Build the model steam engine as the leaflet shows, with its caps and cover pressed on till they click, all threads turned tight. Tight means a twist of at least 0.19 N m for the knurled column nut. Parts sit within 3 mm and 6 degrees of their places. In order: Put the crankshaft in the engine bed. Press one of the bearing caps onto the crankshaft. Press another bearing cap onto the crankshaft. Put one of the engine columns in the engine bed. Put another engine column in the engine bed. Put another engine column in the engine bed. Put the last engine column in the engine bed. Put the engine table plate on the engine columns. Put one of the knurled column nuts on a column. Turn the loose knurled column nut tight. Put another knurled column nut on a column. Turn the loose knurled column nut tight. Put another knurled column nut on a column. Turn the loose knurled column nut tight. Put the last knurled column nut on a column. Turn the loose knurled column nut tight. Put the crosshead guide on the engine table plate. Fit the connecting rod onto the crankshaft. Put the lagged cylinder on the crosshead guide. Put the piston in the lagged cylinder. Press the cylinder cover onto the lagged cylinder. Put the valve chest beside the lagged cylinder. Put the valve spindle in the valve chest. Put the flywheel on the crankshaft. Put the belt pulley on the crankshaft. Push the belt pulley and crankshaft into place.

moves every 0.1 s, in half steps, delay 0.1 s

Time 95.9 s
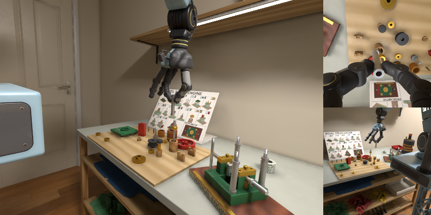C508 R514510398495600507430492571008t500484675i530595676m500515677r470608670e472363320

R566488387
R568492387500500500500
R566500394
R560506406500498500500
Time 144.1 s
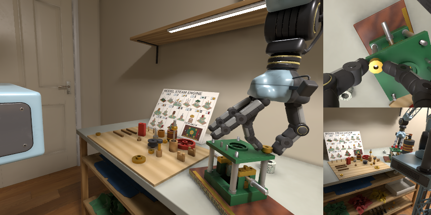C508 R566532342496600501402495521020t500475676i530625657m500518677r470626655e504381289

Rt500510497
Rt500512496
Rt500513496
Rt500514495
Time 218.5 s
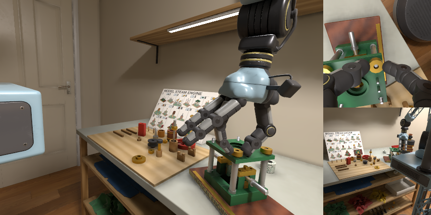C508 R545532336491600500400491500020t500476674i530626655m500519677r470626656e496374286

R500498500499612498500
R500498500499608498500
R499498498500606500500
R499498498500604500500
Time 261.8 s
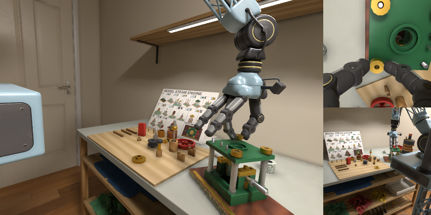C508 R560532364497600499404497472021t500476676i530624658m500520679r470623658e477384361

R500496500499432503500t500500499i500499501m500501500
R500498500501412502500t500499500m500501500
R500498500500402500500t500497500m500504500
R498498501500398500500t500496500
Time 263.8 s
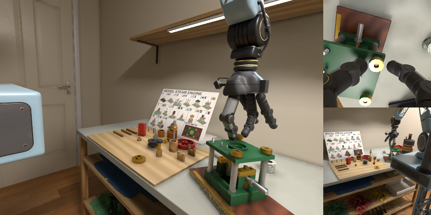C508 R560531364504600502583496555031t500472676i530625657m500526679r470622659e493375320

R500500500500404500500
R500500500501404502500
R500500500501402502500
R500500500500402500500
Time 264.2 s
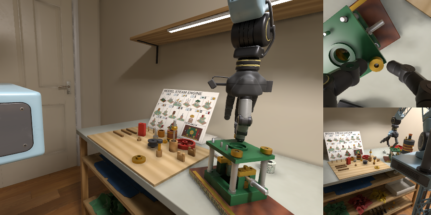C508 R560531364501600504526496597031t500472676i530625657m500526679r470622659e499378309

R500500500500404500500
R500500500500404500500
R499502498501402502500
R500500500501400502500e533530450
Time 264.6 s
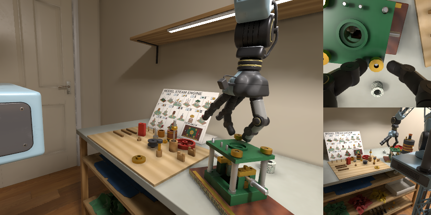C508 R560531364498600503454496589031t500472676i530625657m500526679r470622659e505381300

R500500500500400500500
R502500499502400499500
R500500500500402500500
R500502500500408500500
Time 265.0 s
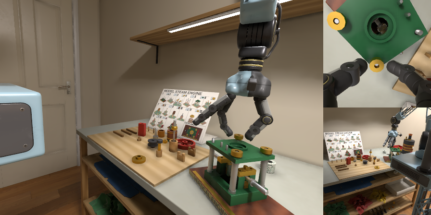C508 R560531364496600502406496534031t500472676i530625657m500526679r470622659e511387290

R499504503500416500500
R500504500500438500500
R499502498500472500500
R500500500500494500500
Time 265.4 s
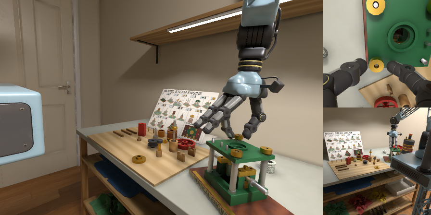C508 R560532364496600499404496474031t500472676i530625657m500526679r470622659e516393284

Re505504496
hold
hold
hold
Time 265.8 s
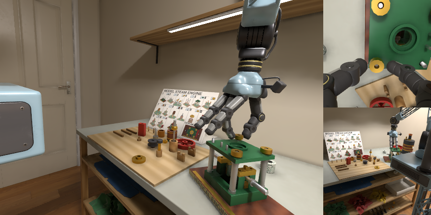C508 R560532364496600499404496471031t500472676i530625657m500526679r470622659e517394283

Rt500505500i500502498m500483497r500504496
Rm500480494
Rm500481494
Rt500503500m500479491
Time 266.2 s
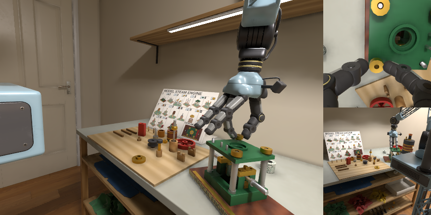C508 R559532364496600499404495472021t500475676i530626656m500519678r470623659e517394283

R503500501t500505500
Rt500507499m500480491
Rt500510498
Rt500512496
Rt500513495
Rt500514494
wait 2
R501500502500532500500
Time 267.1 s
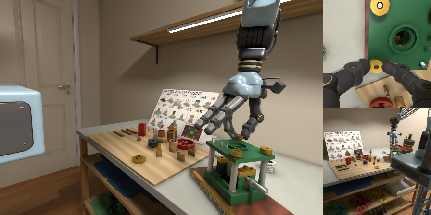C508 R559532364496600499404496472018t500477676i530626655m500518677r470623659e517394283

R501500502500566500500
R501500502500586500500
R500500500500594500500
R500498500500598500500
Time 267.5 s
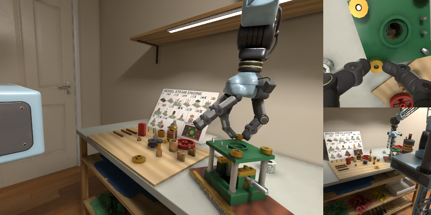C508 R559532364495600500401495511018t500477676i530626655m500518677r470623659e514390288

R500500500500602500500
R502500499500602500500
R502498499500600500500
R502500499499598498500e471478538
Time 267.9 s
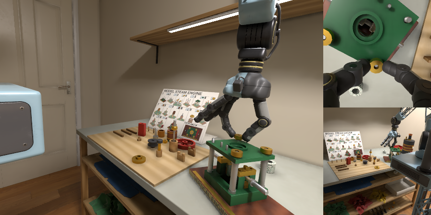C508 R559532364497600504435495576018t500477676i530626655m500518677r470623659e508384296

R500500500499598498500
R499500498500598500500
R499500498500596500500
R499500498500596500500
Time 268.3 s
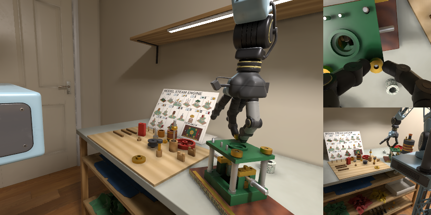C508 R560532364500600505503495600018t500477676i530626655m500518677r470623659e501379305

R499498498500598500500
R499500498498598501500
R499500498498598501500
R499500498500598500500
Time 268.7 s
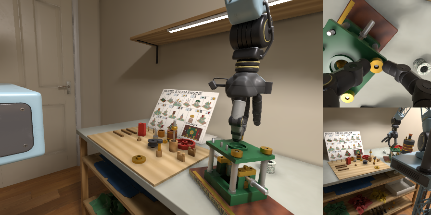C508 R560532364503600504569495573018t500477676i530626655m500518677r470623659e496376316

R499500498500596500500
R499500498498596501500
R497500499498598501500
R497500499498598501500
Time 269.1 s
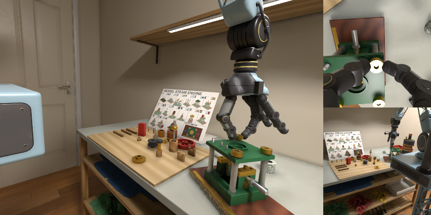C508 R560532364504600501600496508018t500477676i530626655m500518677r470623659e490375326

R497500499500598500500e484502544
R497500499500598500500
R497500499498598501500
R498500501498598501500t500501500
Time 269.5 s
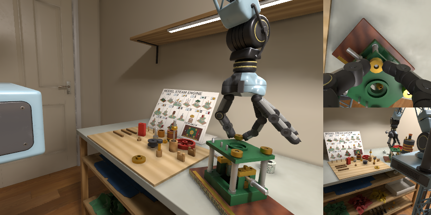C508 R560532364504600498579496439018t500477676i530626655m500518677r470623659e486376336

R498500501498600501500
R498500501500602500500
R497502503500602500500t500506500
R498500505498602501500t500509499e486514539
